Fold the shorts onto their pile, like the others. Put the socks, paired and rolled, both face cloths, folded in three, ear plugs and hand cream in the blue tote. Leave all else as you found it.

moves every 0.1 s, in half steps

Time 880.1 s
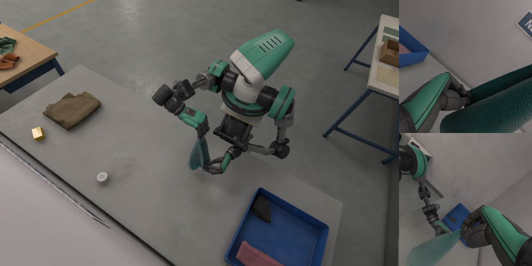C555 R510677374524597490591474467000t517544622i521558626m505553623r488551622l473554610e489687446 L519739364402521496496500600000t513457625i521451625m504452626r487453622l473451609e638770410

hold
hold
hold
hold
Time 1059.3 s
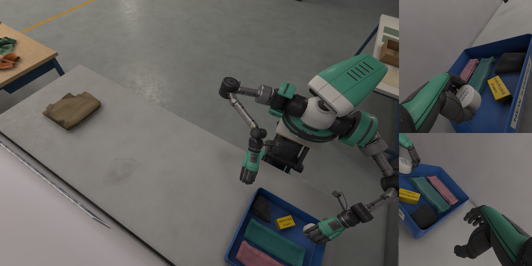C555 R574737352497599485476485404064t515507625i521586625m504586625r487587622l472589609e550695462 L645756293484598493591517538051t515484625i521418626m504419625r488424622l473422609e751727340

hold
hold
L500514500
L499532498
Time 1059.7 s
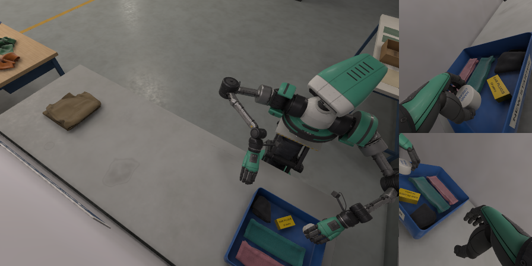C555 R574737352497599485476485404064t515507625i521586625m504586625r487587622l472589609e550695462 L645759293484599493591517538051t515484625i521418626m504419625r488424622l473422609e751728340

L497544497
L497550497
L497554497
L499552498
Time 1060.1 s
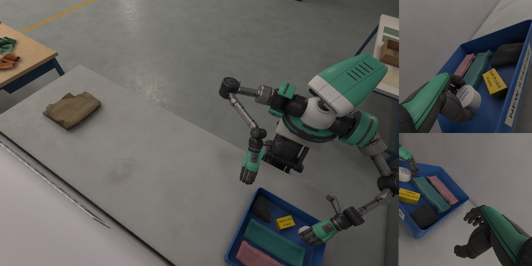C555 R574737352497599485476485404064t515507625i521586625m504586625r487587622l472589609e550695462 L645770292484599493591517538051t515484625i521418626m504419625r488424622l473422609e751731341

L497544500
L499538498
L500530500
L500522500
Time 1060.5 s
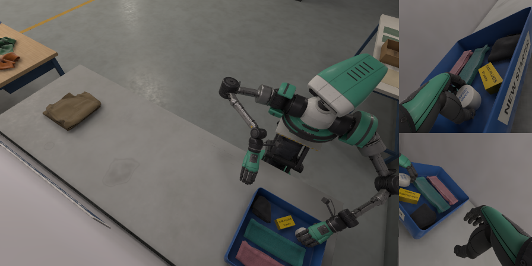C555 R574737352497599485476485404064t515507625i521586625m504586625r487587622l472589609e550695462 L644778292484599493591517538051t515484625i521418626m504419625r488424622l473422609e750734342

L500518500
L500516500
L500516500
L500514500
